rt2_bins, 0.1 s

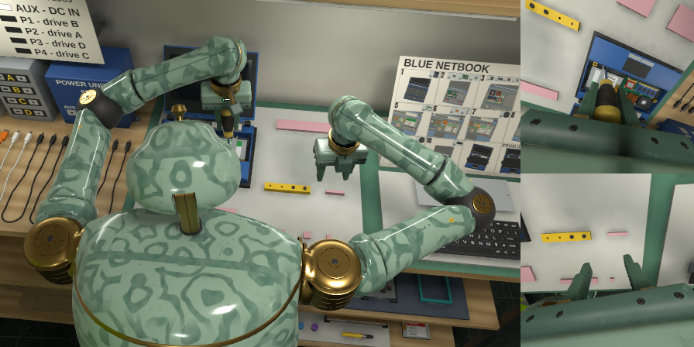R 419 -268 971, 6 2 -100, 17 -98 -1, 52. L 514 -6 1013, 0 -1 -100, -15 99 -1, 29. Base. Camera -246 -124 1842, 60 3 -80, 8 -100 3

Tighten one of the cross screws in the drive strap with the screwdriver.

0 128 128 128 128 128 128 135 130 128 128 129 129 112 254 128 128 128
